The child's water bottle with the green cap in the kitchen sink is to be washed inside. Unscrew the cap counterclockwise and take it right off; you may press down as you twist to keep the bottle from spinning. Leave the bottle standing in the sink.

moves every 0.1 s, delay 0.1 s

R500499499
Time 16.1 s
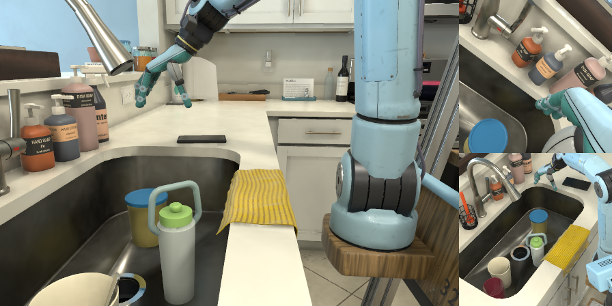C515 R458526447500600499400500508096t515488623i521606624m504606625r487607622l472604602e557451389

R500500499
R497501497500500501500
R493504495499499503500
R487506491498498505500
R482509487496498507500
R477511482495498509500
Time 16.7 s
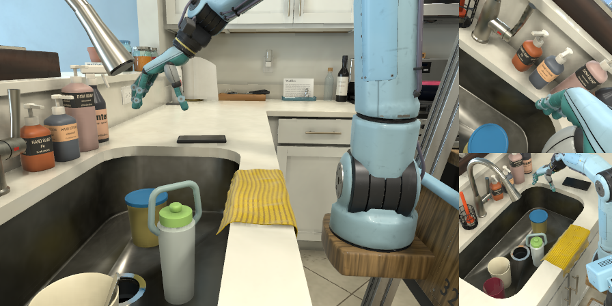C515 R454528444495600497400495506096t515488623i521606624m504606625r487607622l472604602e557450392

R473513478494498511500
R471513474493498512500e505501531
R470513470492499513500e507502537
R472510467491501514500e510504541
R475507464491503514500e513505544
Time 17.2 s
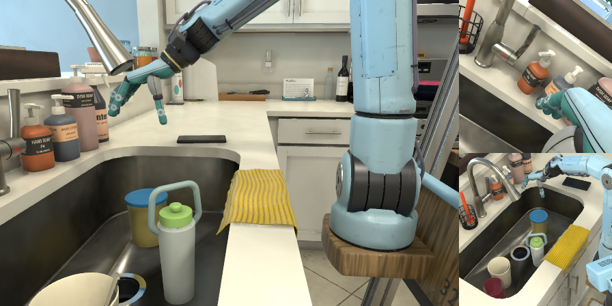C515 R443533434480597487402481505096t515488623i521606624m504606625r487607622l472604602e559451405

R479504466490505513500e516508548
R485501472490508511500
R491499482489511509500
R496497492488514507500
R500497501487516505500e521523565
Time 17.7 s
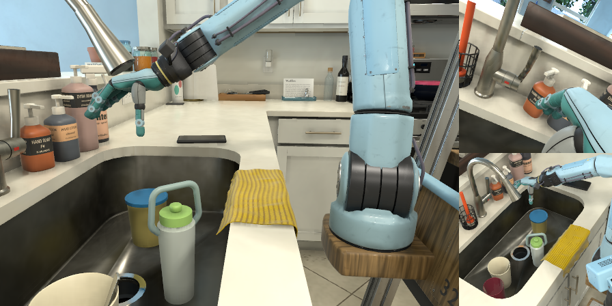C515 R436534423463590476408468523096t515488623i521606624m504606625r487607622l472604602e566455424

R504499506487516503500e521527566
R509501508487516500500e520531566
R513504508486516497500e519534563
R518506508486516495500e518538560
R522509507486515493500e517541557
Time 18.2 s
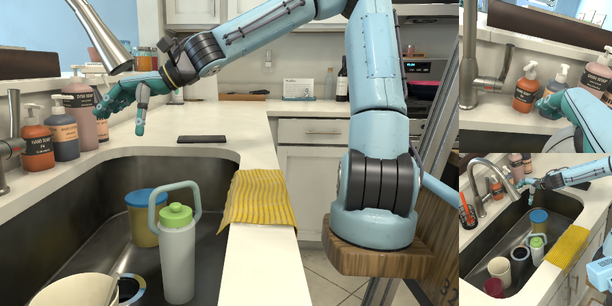C515 R440534427458585469416476549096t515488623i521606624m504606625r487607622l472604602e573467450

R526511506487513491500e516543554
R529513505487512489500e514545551
R532514503487510488500e513547548
R534515501488508487500e512548545
R536515500489506486500e510549541
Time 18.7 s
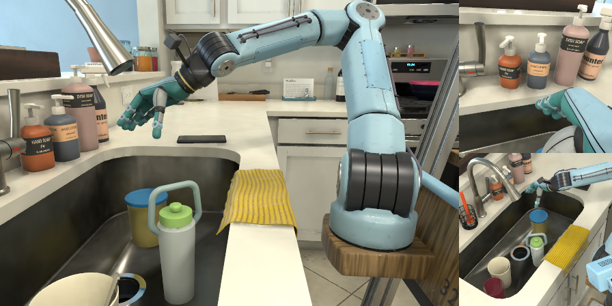C515 R451539428464584460422496563096t515488623i521606624m504606625r487607622l472604602e579485470

R536514499490504486500e509548537
R537513497491503487500e508547533
R536512497492502487500e507544528
R534511497492500488500e505541524
R531510497493499489500e504538521
